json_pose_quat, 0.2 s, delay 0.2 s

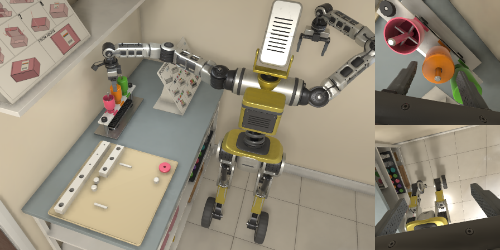R 366 -171 415, 0 0 -100, 0 -100 0, 110. L 7 766 227, 0 0 -100, 87 50 0, 68. Base. Camera -1164 14 1250, 69 20 -70, 30 -95 2
{"right": {"position": [0.366, -0.171, 0.415], "rotation": [0.000, -1.000, 0.000, 0.000], "gripper": 0.110}, "left": {"position": [0.007, 0.766, 0.227], "rotation": [0.001, -0.502, -0.865, 0.000], "gripper": 0.068}, "base": [0.000, 0.000, 0.000]}

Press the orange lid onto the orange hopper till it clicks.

{"left": {"position": [0.007, 0.766, 0.230], "gripper": 0.028}}
